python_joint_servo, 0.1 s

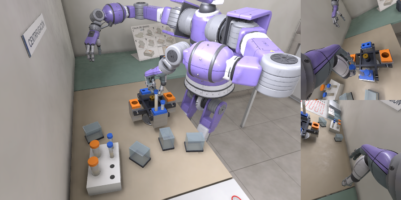R joints 118 89 -108 94 114 -60 -42, 409 -432 253, 0 0 -100, 76 64 0, 81, tips 15 -1 125, 24 95 126, 6 95 125, -10 40 66. L joints 97 55 -90 131 85 -52 2, 328 54 236, -1 0 -100, -27 96 0, 14, tips 15 -30 124, 24 -60 125, 6 -59 125, -10 -43 56. Torso joints 527. Base. Camera 733 610 657, -46 -68 -56, -83 56 0
right.servo_j([2.051, 1.556, -1.881, 1.635, 1.990, -1.048, -0.738])
right.gripper.move(0.081)
right.move_thumb(0.015, -0.001, 0.125)
right.move_index(0.024, 0.095, 0.126)
right.move_middle(0.006, 0.095, 0.125)
right.move_ring(-0.010, 0.040, 0.066)
left.servo_j([1.686, 0.961, -1.569, 2.289, 1.491, -0.912, 0.036])
left.gripper.move(0.014)
left.move_thumb(0.015, -0.030, 0.124)
left.move_index(0.024, -0.060, 0.125)
left.move_middle(0.006, -0.059, 0.125)
left.move_ring(-0.010, -0.043, 0.056)
torso.move(0.527)
base.move(0.000, 0.000, 0.000)

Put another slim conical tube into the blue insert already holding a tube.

right.move_thumb(0.015, -0.001, 0.124)
left.servo_j([1.622, 0.960, -1.599, 2.282, 1.402, -0.868, 0.036])
left.gripper.move(0.000)
left.move_thumb(0.016, -0.043, 0.120)
left.move_index(0.023, -0.052, 0.123)
left.move_middle(0.006, -0.053, 0.123)
left.move_ring(-0.010, -0.042, 0.057)
